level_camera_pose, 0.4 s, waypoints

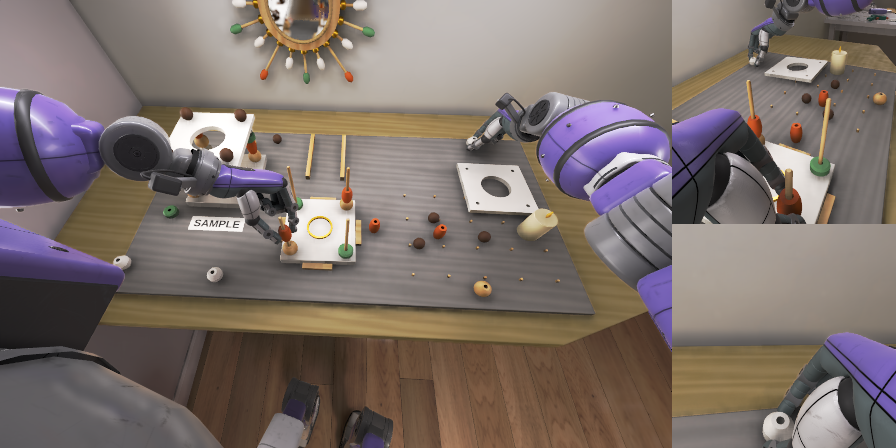R 343 464 518, -35 92 20, 50 0 87, 12, tips 15 28 124, 15 66 125, 6 43 74, -10 40 66. L -86 390 222, 32 85 -41, -77 -2 -64, 8, tips 16 -30 124, 15 -60 126, 7 -44 63, -10 -42 56. Base. Head 20 59. Camera 493, 0 86 51, 100 0 0
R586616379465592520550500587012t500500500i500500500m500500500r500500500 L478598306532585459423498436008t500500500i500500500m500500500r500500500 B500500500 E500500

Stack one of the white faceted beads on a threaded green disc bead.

R585612378465591521550499587000t501514496i502487496m500500495r500500495 L478604306532586459424498436009t500501500i500499500m500501500r500501500 E500499
